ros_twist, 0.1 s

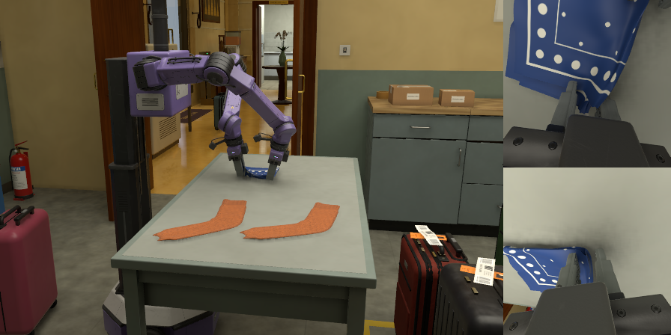R 508 -156 168, -24 24 -94, -6 -97 -24, 24. L 386 -110 167, 17 22 -96, -6 -97 -23, 28. Base. Camera 624 -1975 682, -10 96 -26, 99 10 0

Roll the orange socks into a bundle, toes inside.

right_twist: {linear: {x: 0.004, y: -0.035, z: 0.002}, angular: {x: -0.20, y: -0.02, z: 0.01}}
right_gripper: {position: 0.024}
left_twist: {linear: {x: 0.001, y: -0.053, z: -0.002}, angular: {x: -0.20, y: 0.00, z: 0.00}}
left_gripper: {position: 0.028}
cmd_vel: {linear: {x: 0.000, y: 0.000}, angular: {z: 0.00}}
